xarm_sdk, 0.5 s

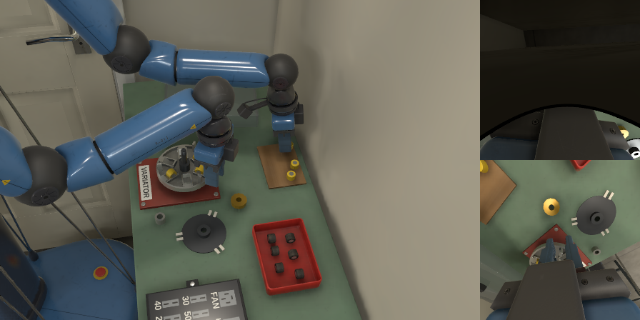R 477 96 91, 0 0 -100, -17 -99 0, 22. L 616 277 23, 15 2 -99, 11 -99 0, 19. Base. Camera 603 -538 908, -7 64 -76, 99 16 3
right.set_servo_cartesian([476.6, 95.8, 90.7, -179.7, 0.0, -9.8])
right.set_gripper_position(197)
left.set_servo_cartesian([616.1, 276.8, 22.6, -179.9, -8.5, 6.5])
left.set_gripper_position(168)
base.move(0.0, 0.0, 0.0)

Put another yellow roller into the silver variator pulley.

right.set_servo_cartesian([473.7, 128.9, 104.3, -169.1, 5.5, 1.2])
right.set_gripper_position(224)
left.set_servo_cartesian([565.7, 271.4, 58.5, -189.5, -16.6, -10.5])
left.set_gripper_position(4)
